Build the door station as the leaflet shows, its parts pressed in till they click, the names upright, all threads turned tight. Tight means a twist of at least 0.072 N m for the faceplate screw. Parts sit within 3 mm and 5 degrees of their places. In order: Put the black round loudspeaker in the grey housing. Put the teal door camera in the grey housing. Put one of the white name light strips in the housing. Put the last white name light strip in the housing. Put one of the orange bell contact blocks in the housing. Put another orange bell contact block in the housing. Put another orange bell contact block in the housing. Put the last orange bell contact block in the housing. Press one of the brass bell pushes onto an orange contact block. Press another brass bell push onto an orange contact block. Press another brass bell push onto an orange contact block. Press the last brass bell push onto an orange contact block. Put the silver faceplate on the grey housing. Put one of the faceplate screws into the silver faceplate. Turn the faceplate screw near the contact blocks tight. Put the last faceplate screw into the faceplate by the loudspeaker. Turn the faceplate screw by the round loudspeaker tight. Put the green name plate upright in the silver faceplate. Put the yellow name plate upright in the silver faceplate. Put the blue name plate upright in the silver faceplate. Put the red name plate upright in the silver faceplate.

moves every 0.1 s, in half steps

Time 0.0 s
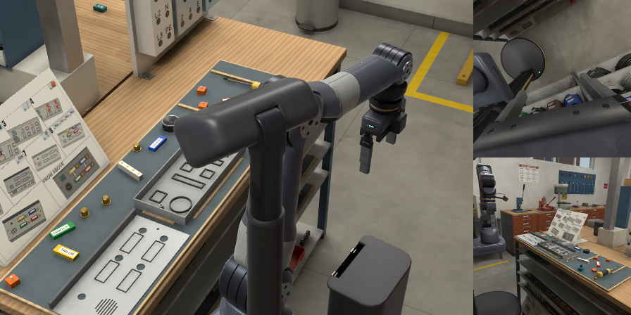C540 R573760556500600500559500580110e518682494

hold
R498500500 B500496501
B500487505
B499474509
B498461513
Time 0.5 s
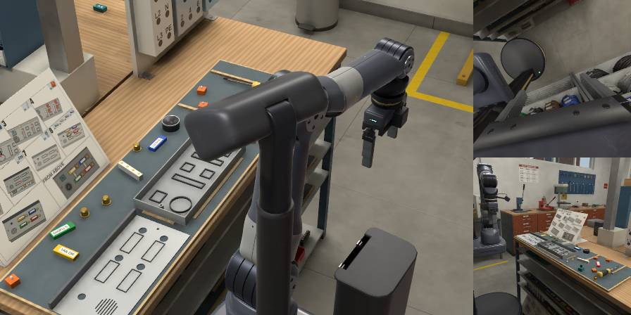C540 R575759563500600500558499582110e521682499

B498451516
B499444519
B499440521
B499437522
B499439520
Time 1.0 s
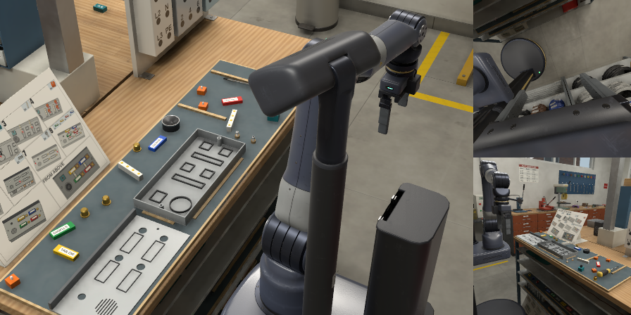C540 R588760593500600500551500586110e537682524

B499444519
B498451517
R498498498 B498461513
B499473509
B500486505
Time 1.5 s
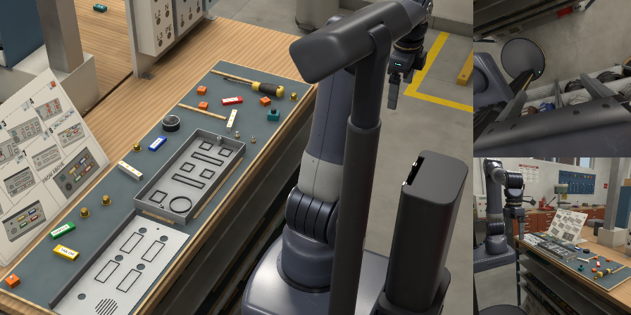C540 R594760614500600500547500588110e548682544

hold
hold
hold
hold
hold
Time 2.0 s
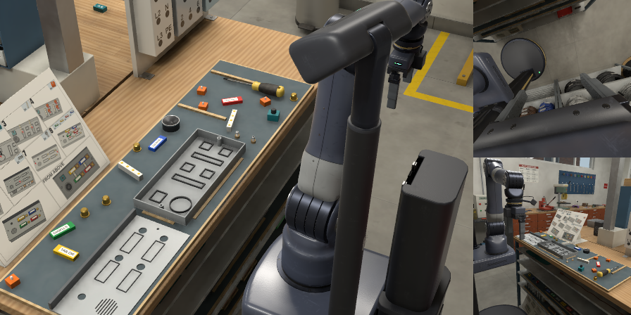C540 R594760614500600500547500588110e549682545

hold
R491500513500498500460
R482500529500496500460
R471500544500494500460
R463498552500492500500
R458498558500492500500
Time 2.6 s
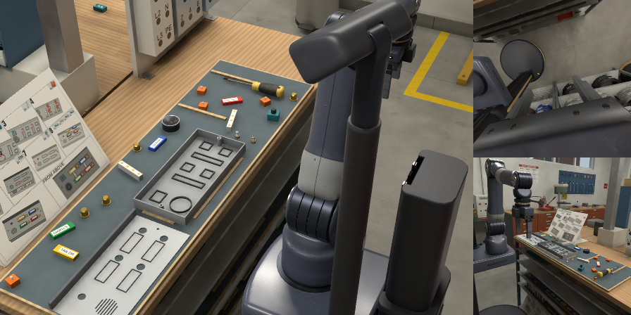C540 R589760623500600500543500590078e549683550

R454500559500492500500
R450500559500492500500
R446500557502490500500
R442500555502490500500
R440500554500492500500
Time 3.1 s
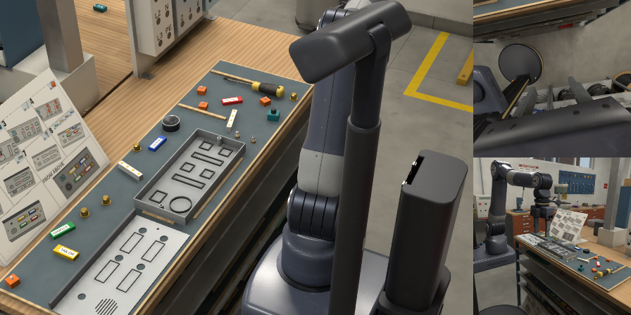C540 R575760639501600500535500594065e548686560

R439500552500492500500
R437500550500492502500
R431498548502492502500
R429498546502490500500
R427498542500490500500
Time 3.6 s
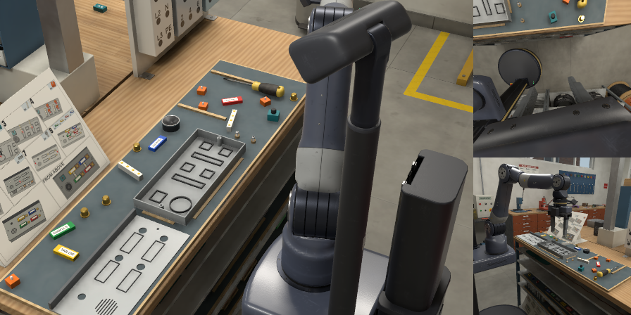C540 R557759653500600500528500596065e544690570

R423500541500492500500
R423500539502492500500
R422500535500492502500
R416500533500492502500
R414502531502490500500
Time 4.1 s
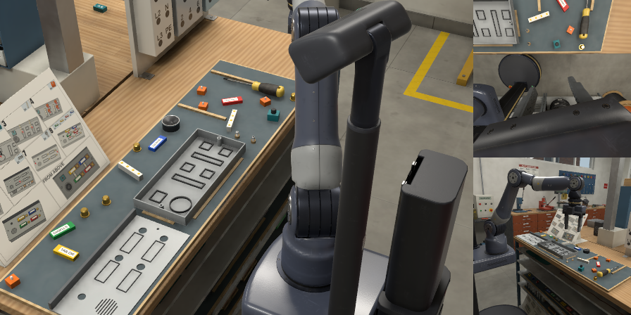C540 R535760664500600500520500598065e537695579

R412502527502490500500
R412504523500492500500
R411508520500492500500
R409510518500492502500
R407512512500492502500
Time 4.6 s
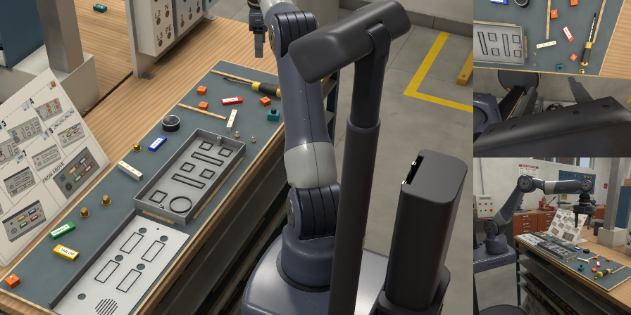C540 R510762671500600500511500599065e526703588

R405516508500492500500
R403520506502490500500
R404524504502490502500
R404528500500492502500
R406534496500492500500
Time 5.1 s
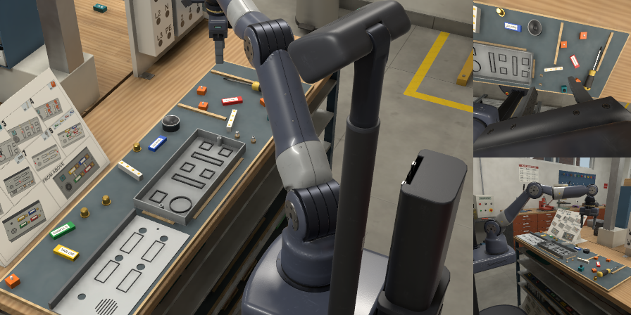C540 R483768672500600500503500600065e513712593

R408542492500492500500
R413548489500492502500
R415560487500494502500
R421568485502496500500
R433578486
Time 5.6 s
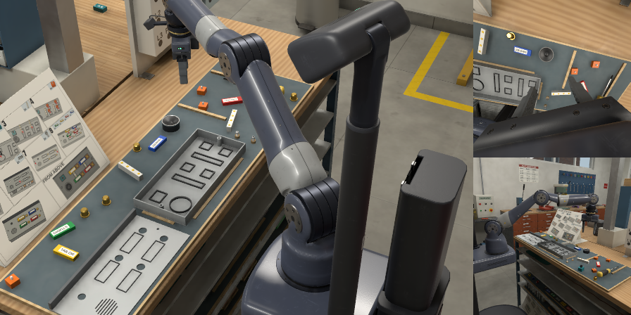C540 R459783670501600500497500600065e500722596

R445586487
R461590490
R472588492
R486572495
R494552498
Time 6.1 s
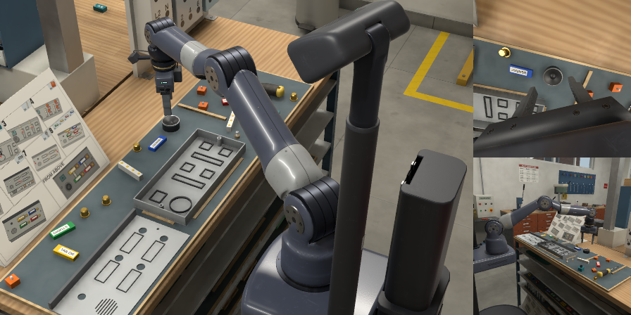C540 R449807668501600500497500600065e493731597

R500528498
hold
hold
hold
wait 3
R502496498
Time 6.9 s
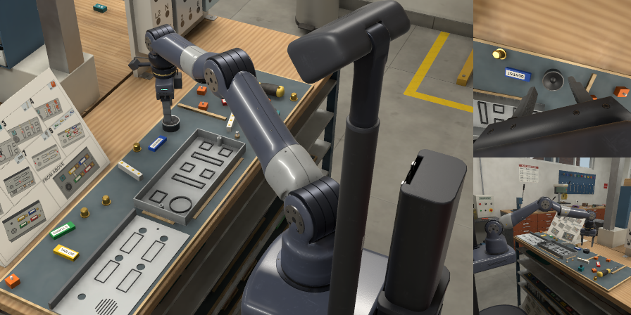C540 R449810667500600500497500600065e493732598

hold
hold
hold
R506504500
R508512500498500502500
R508524500
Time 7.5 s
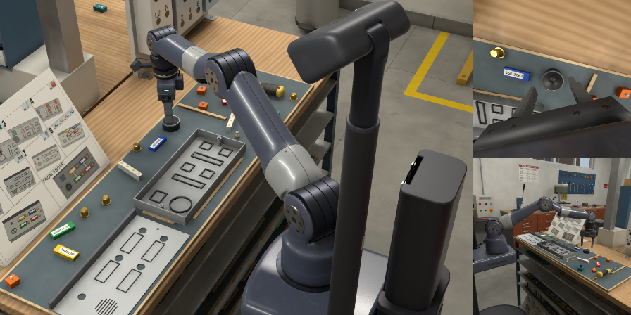C540 R450812668500600499497501600065e494732598

R504534500
R502538498
R500534498
R500522498
hold
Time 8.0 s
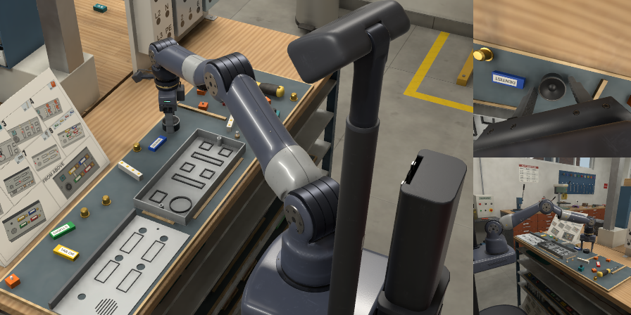C540 R450821668500600499497501600065e493736600

hold
R502496500
R502498500500500500460
R502498498500500500460
R502498498502500500460
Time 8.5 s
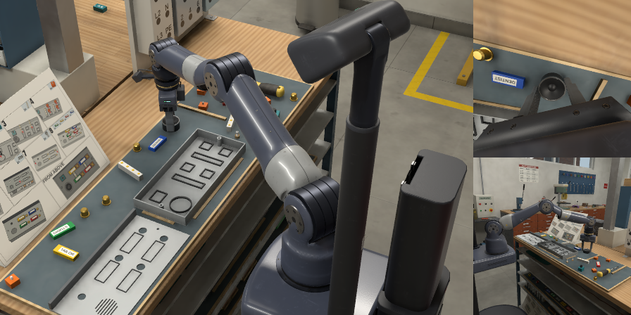C540 R450821668500600499497501600049e493736600

R502496498502500500460
R500494498500500500490
R500478494500500500490
R503460484500500500490
R509450456500498500500
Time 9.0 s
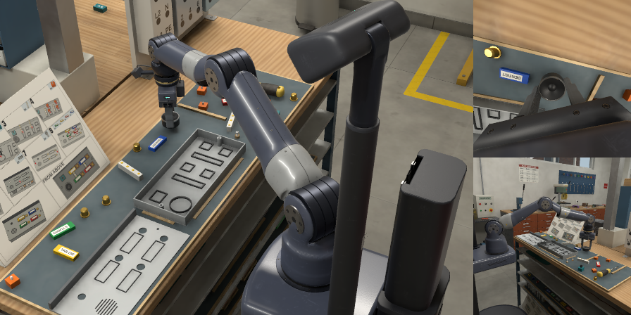C540 R450815665500600500497500600048e494732598

R511454427500496500500
R512470407500494500500
R514488397498492500500
R515496395498492500500
R515496393500494500500
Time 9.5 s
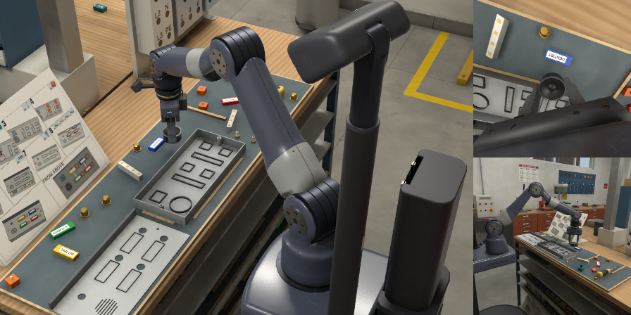C540 R453810639499600500490500600048e498710583

R517498395500494498500
R517498395498494498500
R515498395498494500500
R515498395498492500500
R514500397500492500500
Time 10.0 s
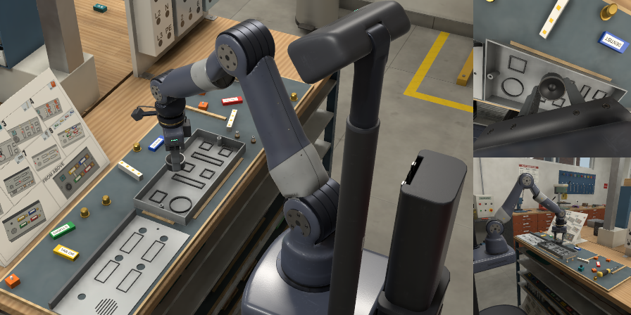C540 R457810610500600500484500599048e502697566

R514504397500494500500
R514510399498494500500
R514518407498494500500
R510524433
R506526462
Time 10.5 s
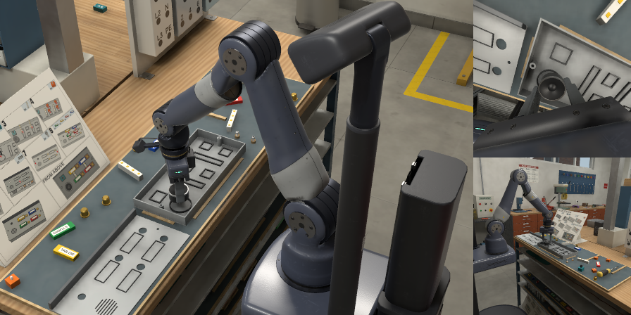C540 R460815587500600500480500598048e504691555

R505518484
R502506496
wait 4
R500500500
hold
hold
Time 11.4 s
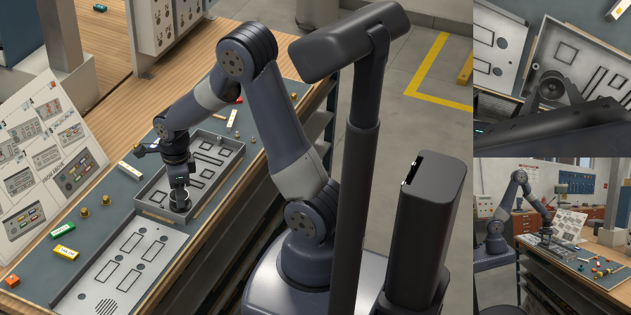C540 R460816586500600500480500598048e502691555

hold
R504502500
R506506500
R506512500
R502518500
R502518500
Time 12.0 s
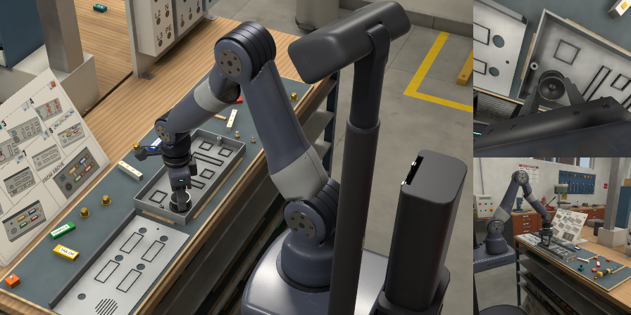C540 R461819586500600500480500598048e501692556

R502518500
R502520500
R502522500
hold
R502520500
R502508500
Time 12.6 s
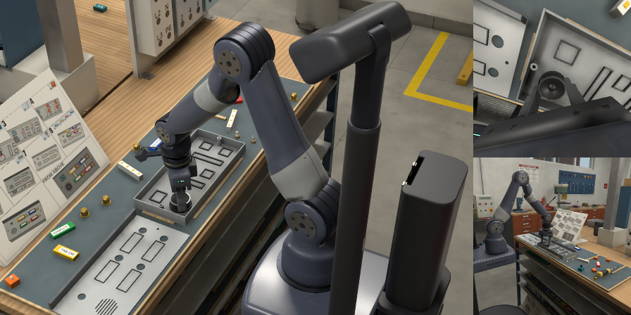C540 R461819586500600499480501598048e501693556

R502498500
R502494500
hold
hold
R502494500502500500510
hold
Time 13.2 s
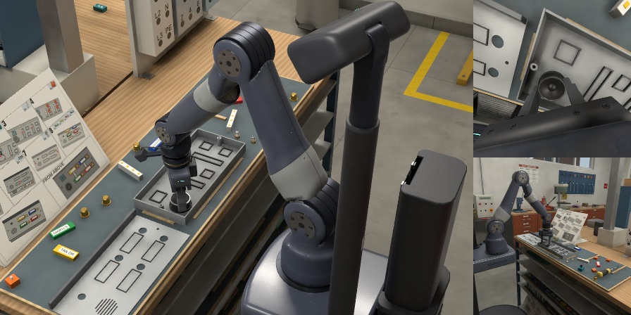C540 R461819586500600500480500598053e501692556

hold
hold
hold
hold
R502488502
R504470504
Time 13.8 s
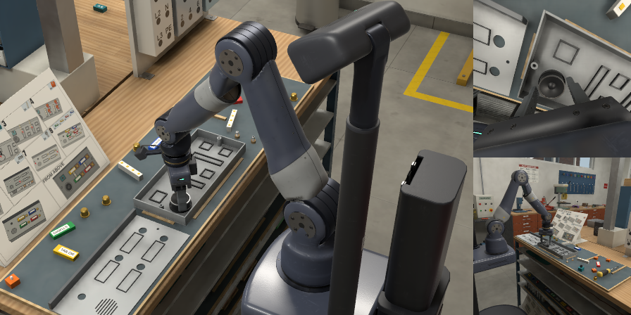C540 R461817586500600500480500598058e502692555

R515460519500504500500
R533464544500508500500
R550474569500512500500
R559488582500514500500
R561496588500514500500
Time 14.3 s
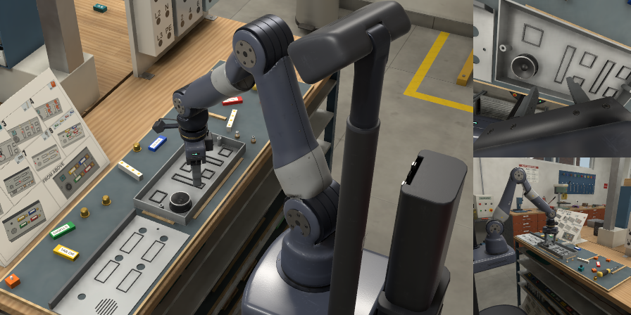C540 R472810602500600500489500599058e510689558

R563500588500514500500
R563500588500514498500
R563500588500514498500
R563500588500514500500
R563500588502514500500
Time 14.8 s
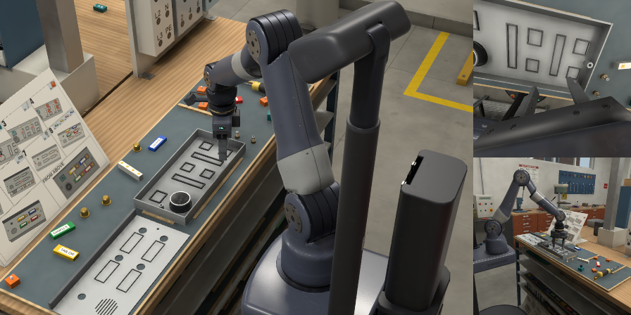C540 R489810627499600499503501600058e516693570

R563500588502514498500
R563500590502514498500
R563500588500514500500
R561500586500514500500
R561500586502514500500
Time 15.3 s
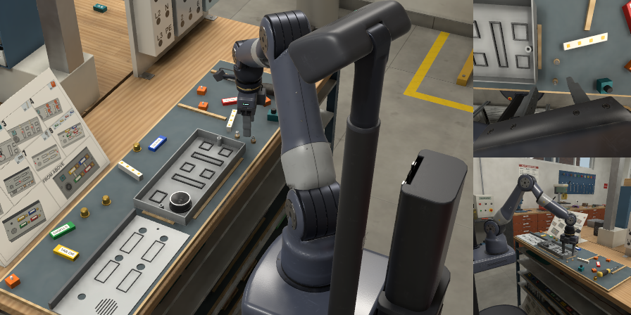C540 R506810651500600499516501599058e523700584

R561500588502514498500
R561502586502514498500
R561502584500514500500
R552504571500510500500
R539506555
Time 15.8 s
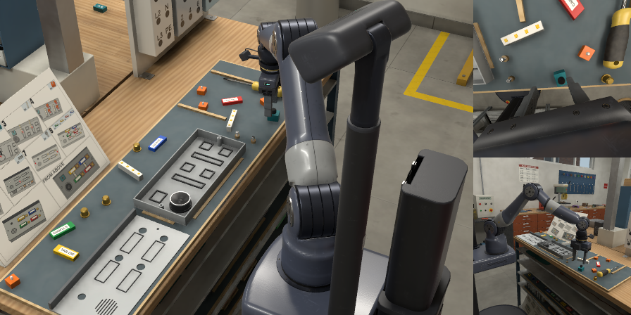C540 R521811673500600499527501596058e529712598

R522504531
R509500513502500500500
hold
hold
hold
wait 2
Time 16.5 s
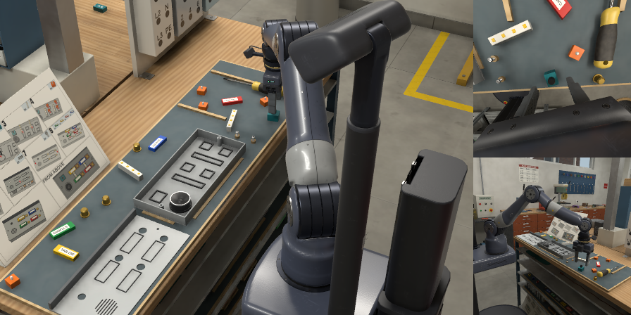C540 R523812676500600500527500596058e531715600

R498498496
hold
hold
hold
R498504500500500500482
R496512500500498500500
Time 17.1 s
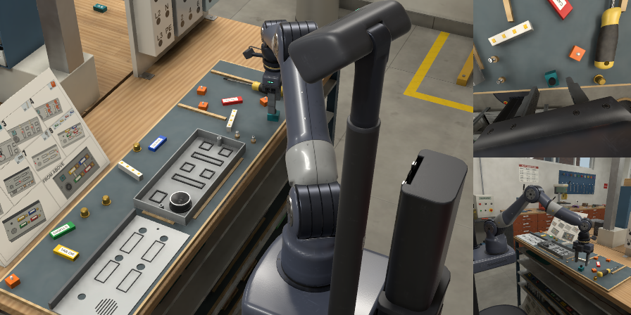C540 R523812676500600500527500596052e531715600

R496522500
R500530498
R500532498
R500530498
R500518498
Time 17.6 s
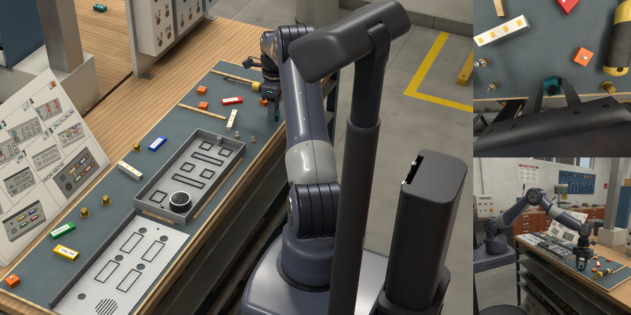C540 R523821676500600499526501597040e530719603

hold
hold
R500498498502500500460
hold
R500498498500500500500
hold
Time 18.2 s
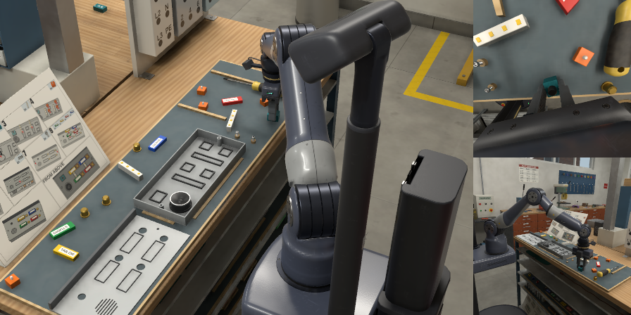C540 R523821676500600500526500597025e530719603

hold
hold
R500496498
R494480494500498500500
R487462485500492500500
R468454464500482500500
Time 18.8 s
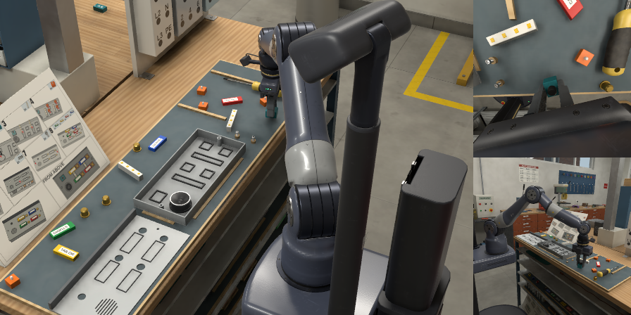C540 R520815674500600500521500598025e530716601

R451458443500474500500
R440470432500468500500
R434482428500464500500
R432492428498464500500
R433496426498464500500
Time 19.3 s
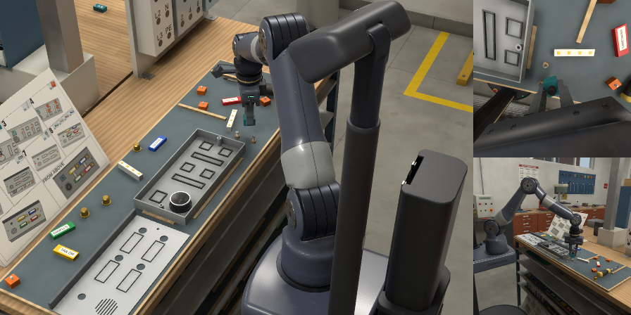C540 R503810655500600500490500599025e522704589

R434498426500464500500
R433498426500464502500
R432500428500464502500
R433500426500464500500
R434498426500466500500
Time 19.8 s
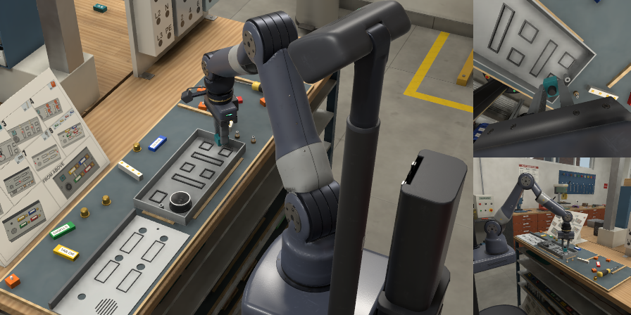C540 R484810635500600501457500590025e514698577

R434498428498464500500
R434500426498464500500
R433502426500464502500
R434502428500464502500
R434502428498464500500
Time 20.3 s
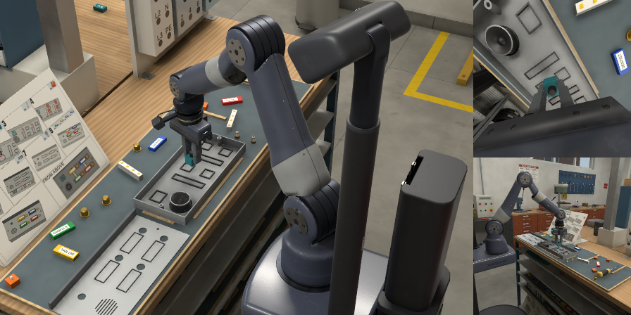C540 R466810615500600500429500570025e507695568

R432506428498464500500
R434508428500466502500
R436512430500470502500
R440516434500476502500
R457522451500486500500
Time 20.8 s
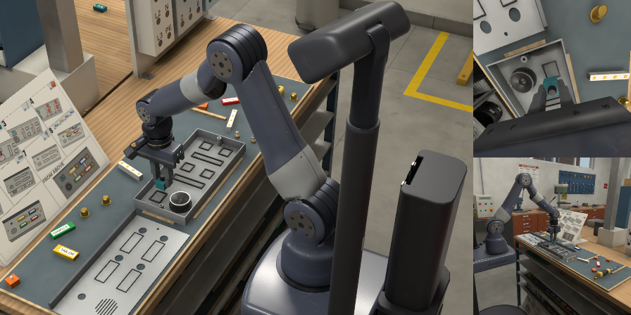C540 R448814596500600501412500548025e498696560

R474522470
R489514487
R498504496
hold
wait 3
R504498502
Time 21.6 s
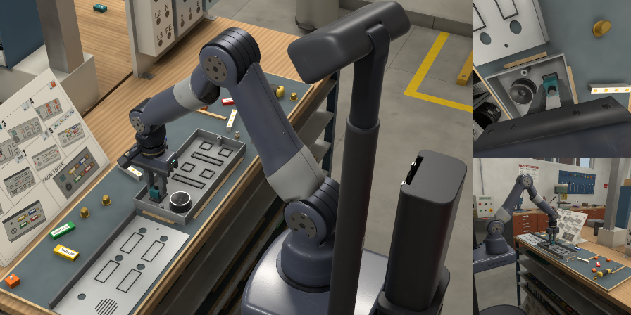C540 R446817594500600500412500547025e494697559

hold
hold
hold
R502502500
R500506498
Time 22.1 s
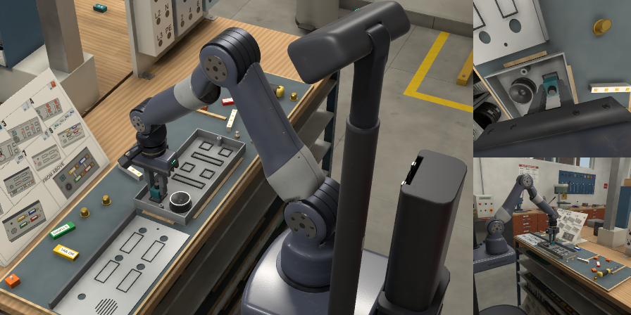C540 R446817594500600500412500547025e494697560

R500512498
R502516500
R502518500
R502518500
R502522500
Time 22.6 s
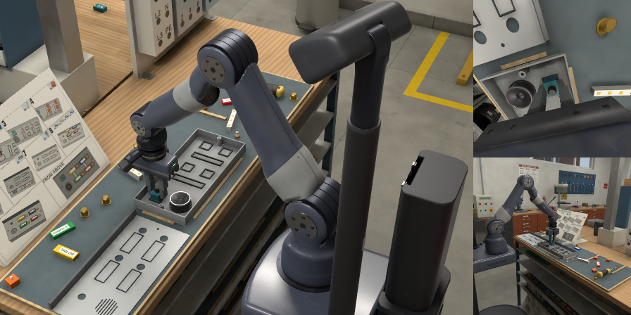C540 R446820594500600500412500547025e493699561

R502522500
R502522500500500500500
R502520500
R502508500
R502496500
R502494500
hold
